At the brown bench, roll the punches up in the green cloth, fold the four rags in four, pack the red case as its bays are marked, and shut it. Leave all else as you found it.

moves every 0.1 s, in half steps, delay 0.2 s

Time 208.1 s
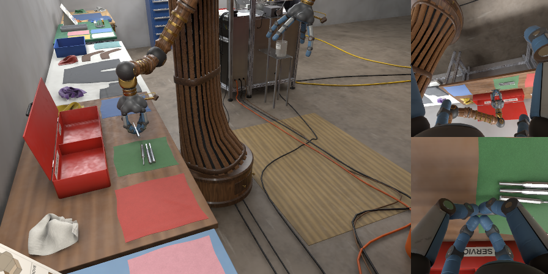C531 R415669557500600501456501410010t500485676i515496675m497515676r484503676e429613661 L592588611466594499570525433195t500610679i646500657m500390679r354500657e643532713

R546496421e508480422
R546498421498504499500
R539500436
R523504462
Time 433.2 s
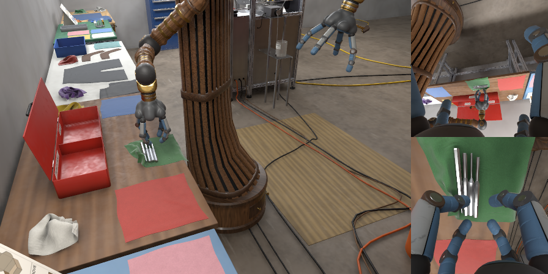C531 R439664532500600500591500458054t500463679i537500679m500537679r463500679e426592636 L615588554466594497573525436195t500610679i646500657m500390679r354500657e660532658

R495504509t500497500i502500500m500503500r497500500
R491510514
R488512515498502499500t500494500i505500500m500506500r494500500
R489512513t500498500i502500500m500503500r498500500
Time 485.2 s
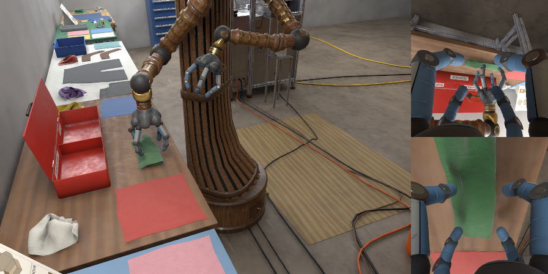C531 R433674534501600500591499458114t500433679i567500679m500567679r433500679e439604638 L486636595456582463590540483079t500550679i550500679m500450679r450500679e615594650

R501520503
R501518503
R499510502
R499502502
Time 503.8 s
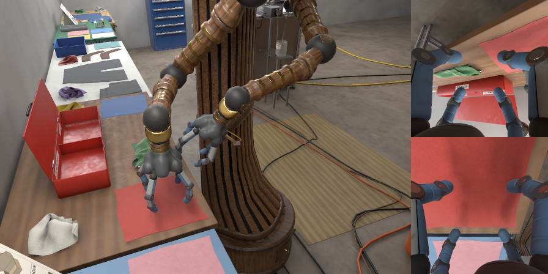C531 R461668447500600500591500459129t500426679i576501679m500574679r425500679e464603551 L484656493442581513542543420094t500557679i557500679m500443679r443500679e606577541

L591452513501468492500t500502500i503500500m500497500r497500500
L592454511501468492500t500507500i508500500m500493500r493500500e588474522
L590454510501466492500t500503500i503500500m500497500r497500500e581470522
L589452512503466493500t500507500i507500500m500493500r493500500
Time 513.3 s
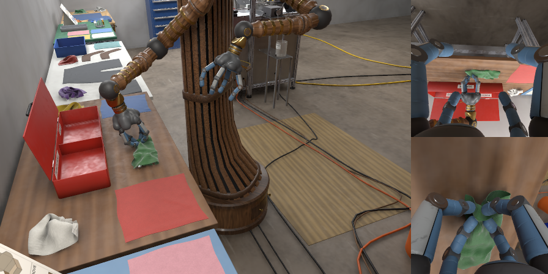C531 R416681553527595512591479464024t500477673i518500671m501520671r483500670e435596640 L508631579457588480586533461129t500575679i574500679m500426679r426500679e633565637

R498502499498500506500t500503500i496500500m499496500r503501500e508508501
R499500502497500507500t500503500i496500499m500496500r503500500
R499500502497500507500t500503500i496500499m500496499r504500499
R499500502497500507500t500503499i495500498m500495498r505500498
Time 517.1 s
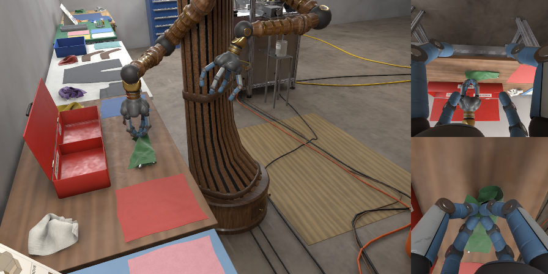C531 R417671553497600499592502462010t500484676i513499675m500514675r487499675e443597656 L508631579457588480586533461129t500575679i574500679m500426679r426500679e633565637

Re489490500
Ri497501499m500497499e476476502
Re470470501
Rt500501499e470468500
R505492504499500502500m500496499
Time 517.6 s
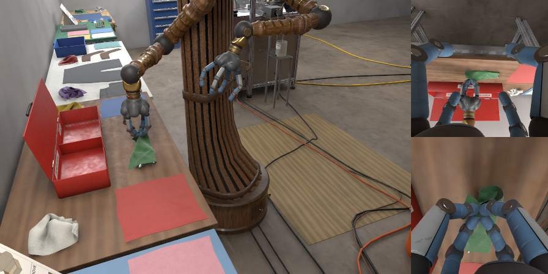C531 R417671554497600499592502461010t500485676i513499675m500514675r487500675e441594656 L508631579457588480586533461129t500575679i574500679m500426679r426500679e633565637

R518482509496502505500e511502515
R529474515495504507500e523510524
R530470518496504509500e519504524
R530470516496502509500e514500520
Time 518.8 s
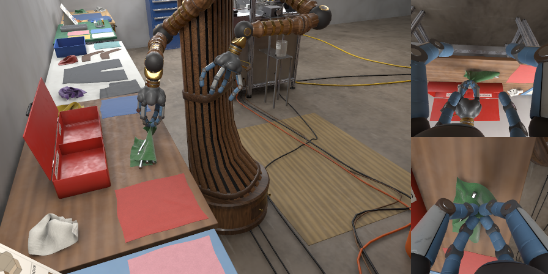C531 R431661560482598493590514458010t500485676i513499675m500514676r487500676e439584669 L508631579457588480586533461129t500575679i574500679m500426679r426500679e633565636

R532510516498500506500t500508496i488502493m500487492r513500493e490482505
R532518516499500504500t500509495i487502492m500485491r515500491e495492502
R532520518499500504500e496494500
R532520516498500506500e496496500
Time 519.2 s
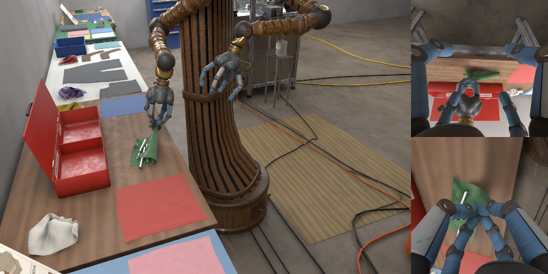C531 R438661563476597491589518457008t500486676i512498675m500514676r487500676e436577671 L508631579457588480586533461129t500575679i574500679m500426679r426500679e633565636

R532520516498500506500e494496498
R530520516499500504500e493496495
R525522514e498502495
R521526512
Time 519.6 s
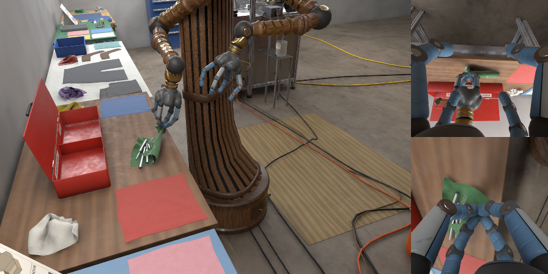C531 R445666566472595490588521457008t500486676i510498674m500514676r487500676e435576671 L508631579457588480586533461129t500575679i574500679m500426679r426500679e633565636

R519526511
R519526511
R520526510
R516520508
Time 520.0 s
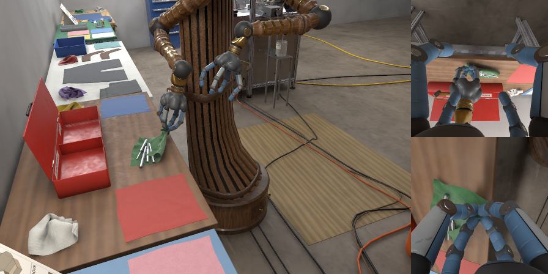C531 R450672568471595490588522457008t500486676i510497674m500514676r487500676e436578670 L508631579457588480586533461129t500575679i574500679m500426679r426500679e633565636

R508508507
hold
hold
hold
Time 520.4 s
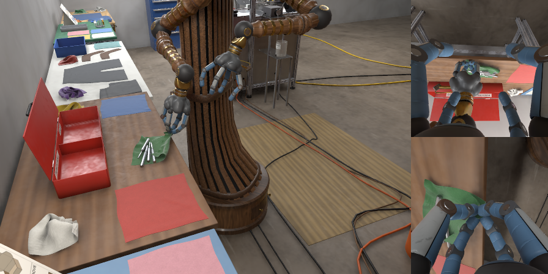C531 R453676570471595490588522457008t500486676i510497674m500514676r487500676e438580671 L508631579457588480586533461129t500575679i574500679m500426679r426500679e633565636

R501502503501498498500 L530486507501502498500t500502500i502500500m500498500r498500500
R503504503501498496500 L559474509i503500500m500497500r497500500
R505504504501500496500 L572468508501502498500t500503500i503500500m500497500r496500500
R507504505501502496500 L571468510501504496500i503500500m500497500
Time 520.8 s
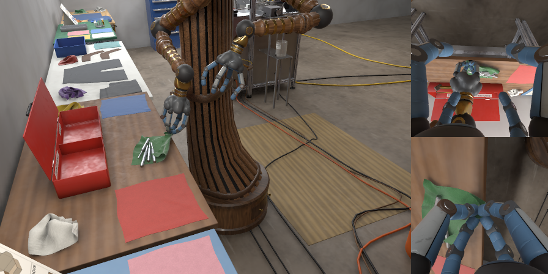C531 R453677570472595490588521458008t500486676i510497674m500514676r487500676e438580671 L512629580458589481586533460131t500576679i575500679m500425679r425500679e635564637

R505504504502500494500 L569468509t500503500i503500500m500497500r497500500
R505506504r514500492 L563472509503502497500e540466524
R507504505500500496500t500505497i493503496m500489494r510500495 L538482506
R509502505500500494500t500498501i503503501m500500499r499500500
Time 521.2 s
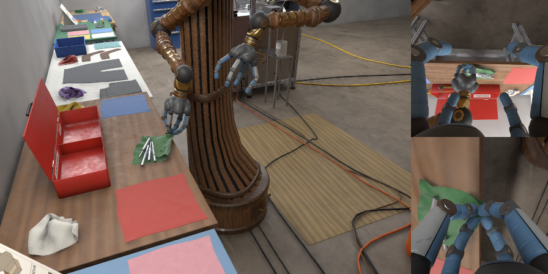C531 R454678570475596491589519458008t500486676i510497674m500514676r487500676e437580670 L528623582459589482586531459137t500579679i578500679m500422679r421500679e646559645

R508500507502500494500t500493503i510503504m500506502r492500503
R510500508502500494500t500492503i512502504m500508502r490500503
R511500506502500494500t500492502i511501503m500510502r488500503
R511502506502500494500t500497500i505500501m500505501r495500501
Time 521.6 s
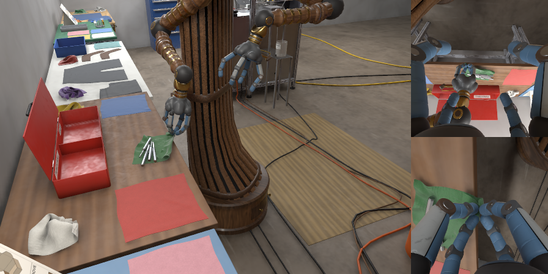C531 R456679571479597492589516458016t500482678i516500677m500517677r483500677e437580670 L531621582459590483586531459139t500580679i579500679m500421679r421500679e649556646

R511502506502500494500t500495500i505500501m500505501r495500501
R511500506502500494500t500497500i503500500r498500500
R514498507502500494500t500494500i506500500m500505500r495500500
R520498510502500494500t500498500i503500500m500502500r498500500
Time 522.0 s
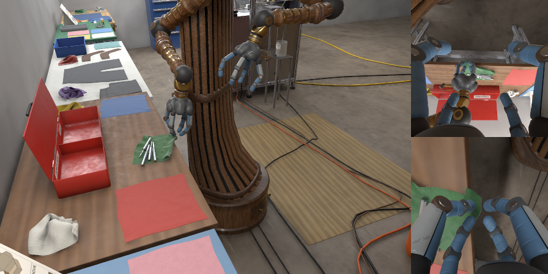C531 R459679572483598494590513458030t500475679i524500679m500525679r475500679e437579670 L531621582459590483586531459139t500580679i579500679m500421679r421500679e649556646

R522498510502500494500t500495500i506500500m500506500r494500500
R524496509502500494500t500498500i503500500m500503500r497500500
R524496509502500494500t500494500i506500500m500506500r494500500
R521494508502500494500t500498500i503500500m500503500r498500500
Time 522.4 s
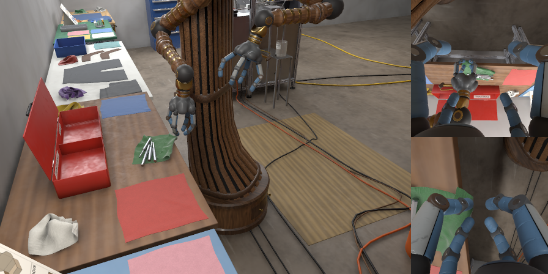C531 R463679574487599495590510458040t500470679i530500679m500529679r470500679e437580670 L531621582459590483586531459139t500580679i579500679m500421679r421500679e649556646

R514480497502500494500t500495500i505500500m500505500r495500500
R508464484t500498500i503500500m500503500r497500500
R504456478501500496500t500496500i504500500m500505500r495500500e506516489
R502454477501500496500m500503500r497500500e512522492
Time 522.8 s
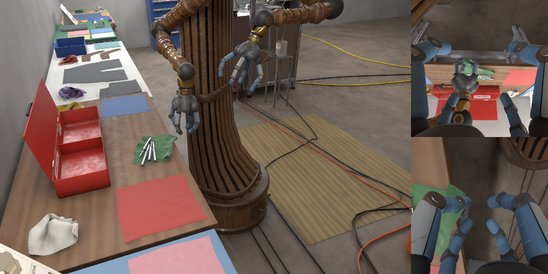C531 R468676573490599497591507458049t500465679i534500679m500534679r466500679e437580670 L531621582459590483586531459139t500580679i579500679m500421679r421500679e649556646

R503454475500500496500t500496500i504500500m500504500r496500500e514526490
R499458474e507524481
R487472461501504498500e498528465
R471486446501508496500
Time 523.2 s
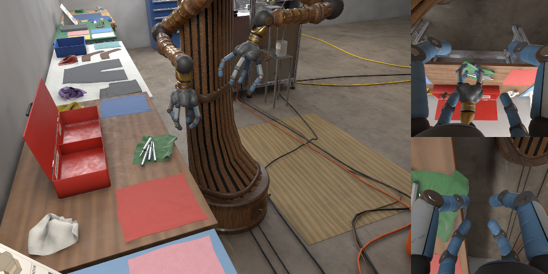C531 R468666568493600497591505458058t500461679i538500679m500539679r461500679e439584668 L531621582459590483586531459139t500580679i579500679m500421679r421500679e649556646

R464494437501510496500
R464494437501510496500
R466494438501510498500
R465492440499508497500
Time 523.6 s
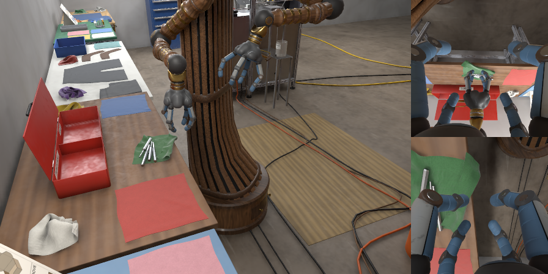C531 R463663555496600499588503453060t500460679i540500679m500540679r460500679e438590658 L531621582459590483586531459139t500580679i579500679m500421679r421500679e649556646

R465492440499508497500
R463494439499510497500
R463494439499510497500
R466494442499508497500
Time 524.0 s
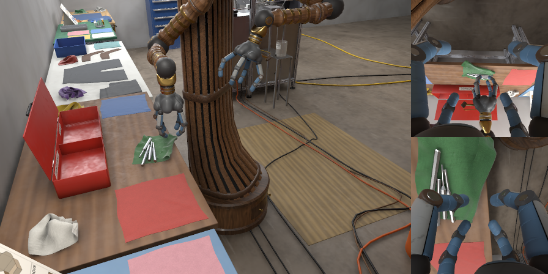C531 R456662543498600500586501448060t500460679i540500679m500540679r460500679e435595645 L531621582459590483586531459139t500580679i579500679m500421679r421500679e649556646

R479496464
hold
hold
hold
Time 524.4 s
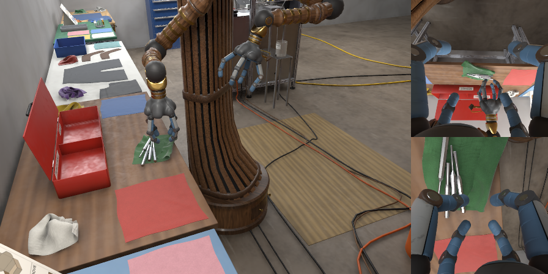C531 R449661531501600500583500444060t500460679i540500679m500540679r460500679e434597634 L531621581459590483586531459139t500580679i579500679m500421679r421500679e649556646

R500498504500502500500
hold
R499500502500500500500
L497500501
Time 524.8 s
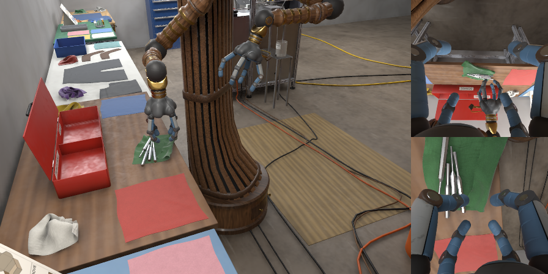C531 R450661532500600500582500443060t500460679i540500679m500540679r460500679e434597634 L531621582459590483586531459139t500580679i579500679m500421679r421500679e649556646

hold
hold
hold
R502514507501508492500
R505532510501516481500t500499500i501500500m500501500r499500500 L499498502
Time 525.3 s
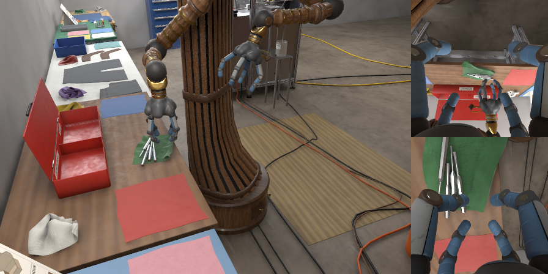C531 R450661531500600500582500443060t500460679i540500679m500540679r460500679e434597634 L531621581459590483586531459139t500580679i579500679m500421679r421500679e649556646

R504540512501518479500
R503538514501518479500
R505538515501518479500
R506536513501516479500
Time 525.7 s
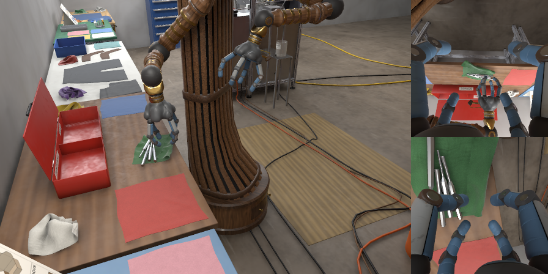C531 R451667533511599501576492436061t500460679i540500679m500540679r460500679e438600637 L531621581459590483586531459139t500580679i579500679m500421679r421500679e649556646

R504528508500510487500
R500520504
R500514504
R499514504
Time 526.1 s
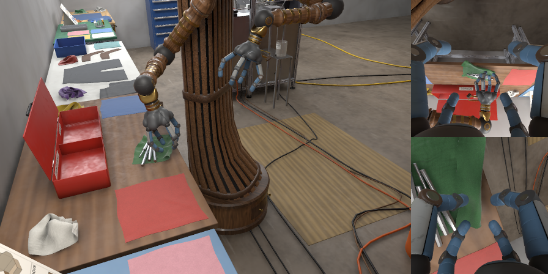C531 R452675535524597500567483427062t500459679i541500679m500541679r459500679e443605639 L531621581459590483586531459139t500580679i579500679m500421679r421500679e649556646

R499514502
R501514503
R506508502
R509500504
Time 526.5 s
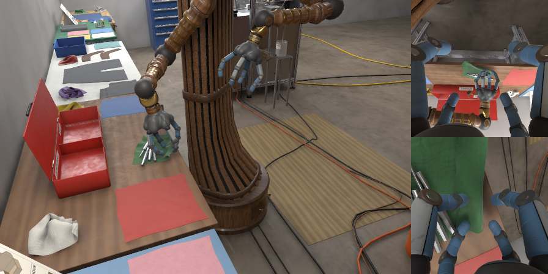C531 R453678535524597500567483427062t500459679i541500679m500541679r459500679e444605639 L531621581459590483586531459139t500580679i579500679m500421679r421500679e649556646

R511498504500498500500
R512498502
R512498502500498500500
R512498502
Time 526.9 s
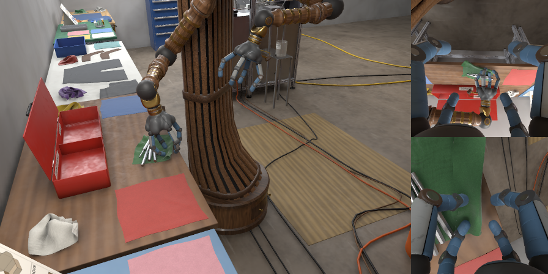C531 R454680535524597500567483428062t500459679i541500679m500541679r459500679e445606639 L531621581459590483586531459139t500580679i579500679m500421679r421500679e649556646

R512498502500498500500
R511498504
R511500504498498499500
R512500502498498499500
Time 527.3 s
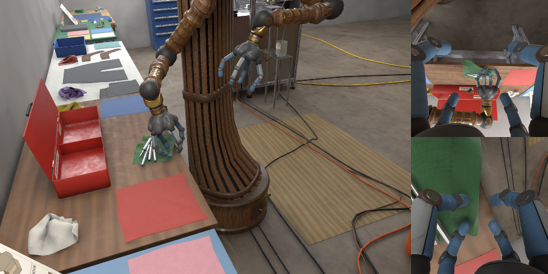C531 R457679535524597500568483429062t500459679i541500679m500541679r459500679e445606639 L531621581459590483586531459139t500580679i579500679m500421679r421500679e649556646

R512498502500498500500
R514498503500498500500
R514498503501498498500
R512498502501498498500
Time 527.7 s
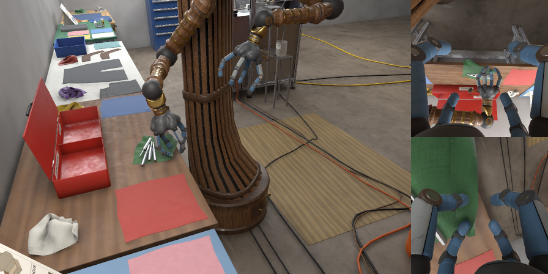C531 R460680535524597500569483430062t500459679i541500679m500541679r459500679e446607639 L531621581459590483586531459139t500580679i579500679m500421679r421500679e649556646

R510498502500498500500
R512498502
R513498505500498500500
R511500504
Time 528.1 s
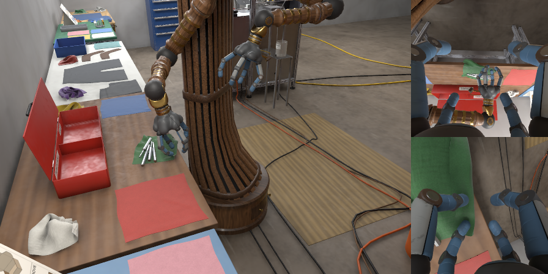C531 R463679535524597501570483431062t500459679i541500679m500541679r459500679e446607639 L531621581459590483586531459139t500580679i579500679m500421679r421500679e649556646

R512500502498498499500
R514498503498498499500
R516492504500496500500
R518488503500496500500
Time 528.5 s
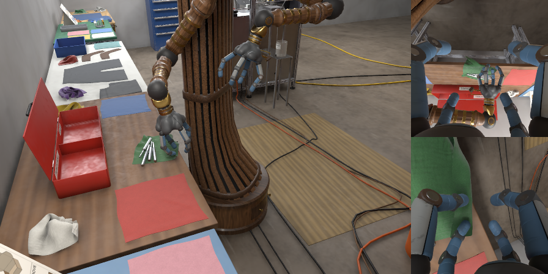C531 R466680536524597501571483432062t500459679i541500679m500541679r459500679e447607639 L531621581459590483586531459139t500580679i579500679m500421679r421500679e649556646

R521486501500496500500
R520482503500496500500
R518470504500494500500
R513456505
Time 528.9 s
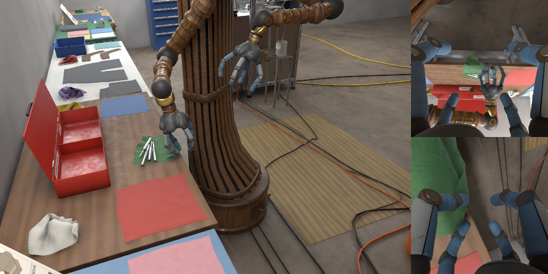C531 R470678536524597501573483434062t500459679i541500679m500541679r459500679e447607639 L531621581459590483586531459139t500580679i579500679m500421679r421500679e649556646

R511448504501496498500
R509450504501494498500e495498490
R505470504
R501490503
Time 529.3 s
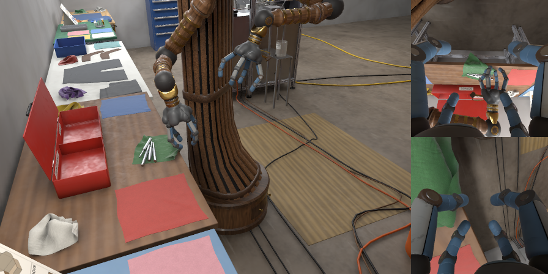C531 R473669536524597502575483436062t500459679i541500679m500541679r459500679e445606638 L531621581459590483586531459139t500580679i579500679m500421679r421500679e649556646

hold
hold
R488506498500506500500t500501500i499500500m500499500r501500500
R478514492500512500500t500502500i498500500m500498500r502500500
